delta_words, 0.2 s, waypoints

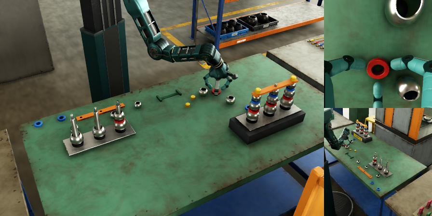R 271 975 1385, 0 100 0, -94 0 -33, 52, tips 0 -34 139, 30 17 139, -30 17 139. Base. Camera 1806, 0 62 79, 100 0 0

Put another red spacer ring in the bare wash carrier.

R down 11 tipaway 0 close 8t500506497i495497497m505498497 B500500500
